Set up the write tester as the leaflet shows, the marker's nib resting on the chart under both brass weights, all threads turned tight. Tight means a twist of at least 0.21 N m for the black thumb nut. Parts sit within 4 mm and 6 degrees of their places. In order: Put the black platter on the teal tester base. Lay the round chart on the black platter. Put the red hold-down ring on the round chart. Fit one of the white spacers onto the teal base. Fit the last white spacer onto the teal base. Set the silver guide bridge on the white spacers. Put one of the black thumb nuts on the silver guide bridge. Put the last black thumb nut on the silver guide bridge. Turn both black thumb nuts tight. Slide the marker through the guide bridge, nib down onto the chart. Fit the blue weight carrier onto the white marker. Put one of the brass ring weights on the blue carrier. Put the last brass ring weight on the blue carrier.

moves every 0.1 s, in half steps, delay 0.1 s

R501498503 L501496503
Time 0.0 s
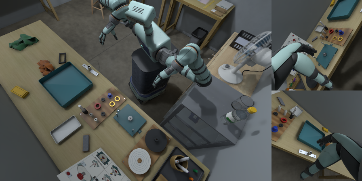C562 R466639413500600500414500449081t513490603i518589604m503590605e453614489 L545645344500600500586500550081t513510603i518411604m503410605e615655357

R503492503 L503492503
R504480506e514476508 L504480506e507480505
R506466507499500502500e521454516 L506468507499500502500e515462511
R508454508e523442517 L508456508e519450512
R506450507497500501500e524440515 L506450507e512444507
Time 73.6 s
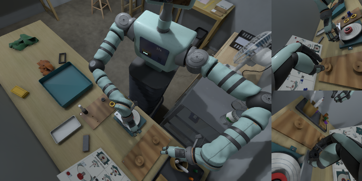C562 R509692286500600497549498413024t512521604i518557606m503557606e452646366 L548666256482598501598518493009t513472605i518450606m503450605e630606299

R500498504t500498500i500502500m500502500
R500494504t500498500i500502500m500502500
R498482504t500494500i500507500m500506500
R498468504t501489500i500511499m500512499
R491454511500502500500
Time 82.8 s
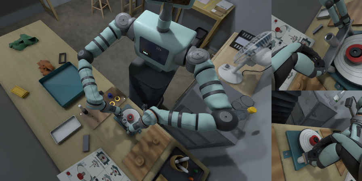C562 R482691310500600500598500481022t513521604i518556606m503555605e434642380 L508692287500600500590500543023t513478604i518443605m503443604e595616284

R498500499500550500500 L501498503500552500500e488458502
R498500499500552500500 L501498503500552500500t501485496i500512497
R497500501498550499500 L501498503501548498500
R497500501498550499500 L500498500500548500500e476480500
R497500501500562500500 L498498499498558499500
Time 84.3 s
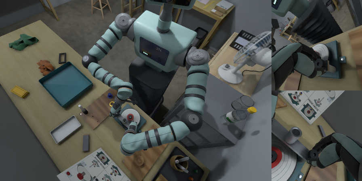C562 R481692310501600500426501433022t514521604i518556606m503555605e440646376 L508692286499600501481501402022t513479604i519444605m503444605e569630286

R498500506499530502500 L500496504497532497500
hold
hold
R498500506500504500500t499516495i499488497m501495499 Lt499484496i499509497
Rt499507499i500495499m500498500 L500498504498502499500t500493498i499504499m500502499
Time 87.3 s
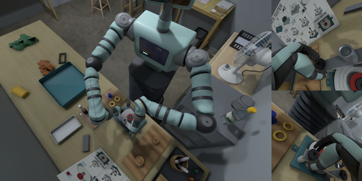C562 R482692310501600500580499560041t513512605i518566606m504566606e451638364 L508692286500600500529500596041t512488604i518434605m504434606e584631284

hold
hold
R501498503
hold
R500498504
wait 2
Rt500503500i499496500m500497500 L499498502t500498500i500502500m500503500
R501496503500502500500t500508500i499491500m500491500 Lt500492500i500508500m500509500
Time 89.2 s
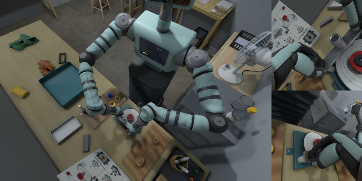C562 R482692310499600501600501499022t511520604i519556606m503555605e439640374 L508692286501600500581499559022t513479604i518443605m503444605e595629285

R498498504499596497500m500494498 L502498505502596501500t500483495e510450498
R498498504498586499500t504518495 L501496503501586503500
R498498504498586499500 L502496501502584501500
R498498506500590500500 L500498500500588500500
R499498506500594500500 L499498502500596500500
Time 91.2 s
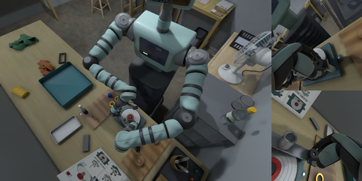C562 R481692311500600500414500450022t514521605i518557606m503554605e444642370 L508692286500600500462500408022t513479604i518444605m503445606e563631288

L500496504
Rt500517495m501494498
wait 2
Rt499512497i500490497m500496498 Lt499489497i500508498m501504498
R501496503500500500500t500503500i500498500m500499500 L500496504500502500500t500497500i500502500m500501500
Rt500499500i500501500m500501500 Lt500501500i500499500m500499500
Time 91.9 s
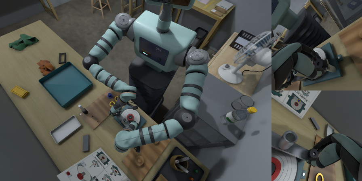C562 R481692311500600500414500450022t515521605i518557606m504554605e444642370 L508692286500600500462500408023t513480604i518444605m503445606e563631288

R500496504500494500500t500499500i499501500m500502500 L500496504498496499500t500501500i500498500m500498500
R501498503500474500500t500498500i499502500m500502500 L500496504498474499500t500501500i500498500m500498500e511496496
R501498503500450500500t500498500i500502500m500502500 L500496504500450500500t500502500i500497500m500497500
R501498503500424500500t499493500i500507500m500508500 L501496503500424500500t500506500i500494500m500491500
R501498503500404500500t498493500i500507499m500511500e445496557 L503498503500404500500t500508500i500493500m500491500
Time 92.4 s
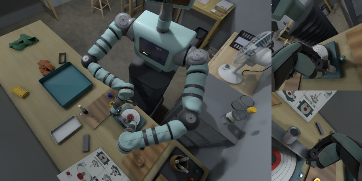C562 R481692311500600501430500428029t515518605i517561606m503557605e441643374 L508692287500600500487500401030t513483605i518440606m503442606e567630287

R501496503498396499500t498495500i500505499m500509500 L503498503502396501500t500506500
R501496503499394497500m500504500 L502496501501394503500t499501500e588492492
R499496502501394498500 L500496500499394502500
R499498502501394498500m500499500 L500496500500394500500
R500496500501400498500 L502498501500400500500t500499500
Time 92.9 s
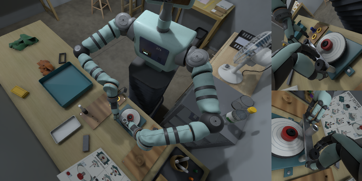C562 R481693311499600501521502402042t514512605i517567605m503567605e428639387 L508692287501600499576499435042t513488605i518434606m503434606e590629284

R498494499499408497500 L502498501499406502500
R498496499499414497500t499501500 L500496504499412502500
R500496500499418497500 L499496506501420503500e513490501
R502496501499418497500 L498496506501422503500e515542505
R504496502500410500500 L500498500500410500500
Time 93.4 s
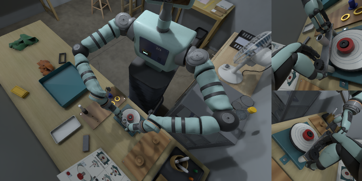C562 R481692310500600500587500451041t513513605i517567605m503566605e428636385 L508692287501600501599499512041t513488605i518434606m503434606e599620284

R504496502500400500500 L501496498498398499500
R503496503500394500500 L498494499497392501500
R501496503500396500500 L498496499497396501500
R501496503499414502500 L499496502498414499500
R500496504499438502500 L499496502498436499500
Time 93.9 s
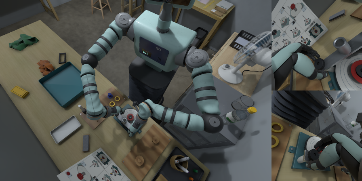C562 R482692310501600500591499540041t513513605i517567605m503566605e443638369 L508692286499600501549499587041t513488605i518434606m503434606e592632285

R500498504501466503500 L501496503496464498500
R500498504501488503500
R500496504499498502500
hold
L499498502
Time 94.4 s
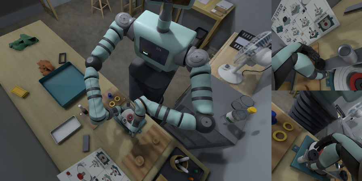C562 R482692311500600500580500560041t513513605i517567605m503566605e450637364 L508692286500600500528501596041t513488605i518434606m503434606e584633285

R501498503t500503500i501497500m500497500 Lt500497500i499503500m500504500
Rt500509500i501492500m500492500 Lt500491500i499509500m500509500
R501496503500502500500t500512500i500488500m500488500 L501496503500502500500t500488500i500512500m500513500
Rt500503499i500496500m500497500 Lt500498499i500502499m500502499
R500498504500500500500t501505498i500499499 L500498504500498500500t501494499i500504499m500501499
Rt501511497i500497499m500501499 L500498504500500500500t501488497i499508498m500502498
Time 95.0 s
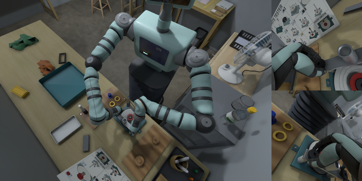C562 R482692310500600500581500559026t512519605i518558606m503557605e450637364 L508692286500600500529500596026t513480605i518441606m503443606e585633285

R500496504500504500500t502517495i499492497m500497498 L501496503500506500500t501484495i500511497m501505498
R503496503500524500500 L501496503500524500500t501486496
R503496503500548500500t502517496i500491498m500495499 L501496503500548500500t501484496i500513497m500506499
R503494503499574502500e443506547 L500496504500574500500t501484496i499512497
R503496503500596500500 L500496504500594500500i499511497
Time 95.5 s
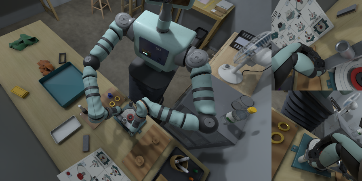C562 R481692310500600501590500543024t513521604i518557604m503557604e446638367 L508692286500600500546500589023t513478604i518442605m504443605e589633285

R501496503498604499500t502517495m500497499 L502496505502604501500
R498496504498604499500t502518495 L502498505502606501500
R498496504498596499500 L500498504502598501500e504446495
R499498502498588499500 L501496503500588500500
R499498502498588499500 L500496500500586500500e482496497
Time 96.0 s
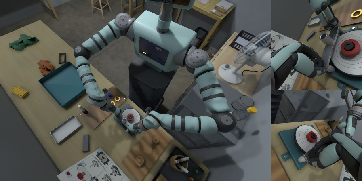C562 R481692310499600501588501453023t511522604i519557605m503557604e429637384 L508692287501600500599499516022t512478604i518443605m502443605e600623285

R500498504500594500500 L499498502500594500500
R501498503500600500500 L500496504502602501500
R499498502498604499500t504514496i498489497m501495499 L500496504502606501500
R499496502498606499500 L499496506501608503500
R499496502499606502500 L499496506500606500500
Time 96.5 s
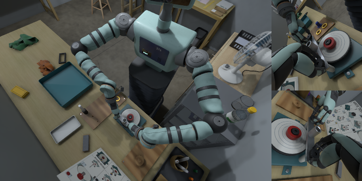C562 R481693311500600501518501402023t511523604i519558605m503558605e427635387 L508692286501600500574500432022t513478604i518443605m503444605e592629284

R498496504499606502500 L499496506498606499500
R498496504499608502500e557510438 L499496506498606499500e399498513
R498496504501598503500 L499496506498598499500
R498496504501578503500 L499496506498580499500
R498496504501552503500 L499496506499554497500
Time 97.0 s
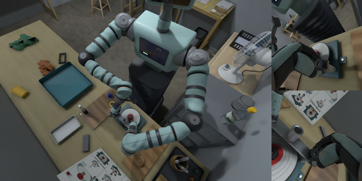C562 R481692311501600500429501430023t513522604i518558605m504557605e439639374 L508692286499600501485501401022t514479604i518444605m503444605e569631287

R498496504501524503500
Rt501510497i500493498m500498499 L501496507496506498500
R500496504500502500500t501512497i500492498
Rt501514496i499491498m500497499
Rt501513497i499492498m500498499 Lt499483495
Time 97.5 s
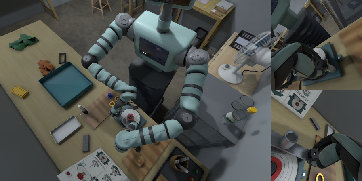C562 R481692310500600500414500449023t513521604i518558605m503557605e444638369 L508692286499600500462500407022t514479605i518444605m503445605e563631288

Rt501507499i499496499m500499500 Lt499490498i499505499m501502499
Rt500501500i500499500m500499500 L499496506499502497500t500499500i500501500m500501500
R498496506500502500500t500499500i500501500m500501500 Lt500501500i500499500m500499500
R498496506500500500500t500498500i500501500m500502500 Lt500501500i500498500m500498500
R500496504500488500500t500498500i500502500m500503500 L500496504500488500500t499501500i500498500m500497500
R501498503500466500500t500498500i500502500m500503500 L501496503500464500500t499502500i500497500m500496500
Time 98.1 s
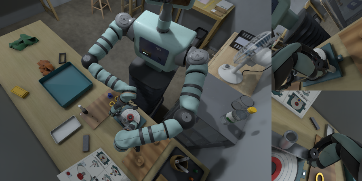C562 R481692311500600500414500450027t514520605i518560605m503558605e444638369 L508692287500600500461500408026t515482605i518442605m503444605e563631288

R499498502498440499500t500493500i500507500m500506500 L503498503498440499500t499507499i500492500m500491500
R499496502498414499500m500506500 L501498503498416499500t498507499i500494500e567502486
R499496502500400500500t499495500i500504500e443494560 L501498503500400500500t499505499i500495500
R501496503500396500500 L501496503499394502500t499501500
R501496503501394498500 L502496501499394502500
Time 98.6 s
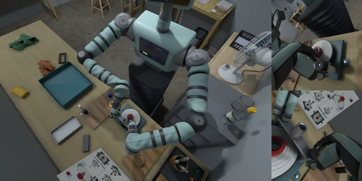C562 R481693311500600501460500408040t513513605i518566605m503565605e433640380 L508692287501600500523500403042t513489604i518435605m503435605e577631285

R501498503501392498500 L502498501500394500500t500498500
R500498500499394497500 L500498500500396500500t500499500e564466499
R498496499499400497500 L502498501499400502500
R496494498499408497500 L501496503499406502500
R500494500499414497500 L500496504501414503500
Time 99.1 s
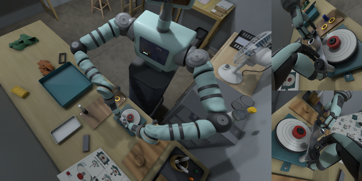C562 R481693311498600501555502416041t513513605i518566605m503566605e426632387 L508693286502600499594498466041t513488604i518434605m503434605e597624284

R502494501499416497500 L499496506501418503500e514518504
R502496501501410498500 L500496504500412500500
R504498502500402500500 L501496498497400501500
R503498503500398500500 L499496497497394501500
R503496503500394500500 L498496499497394501500
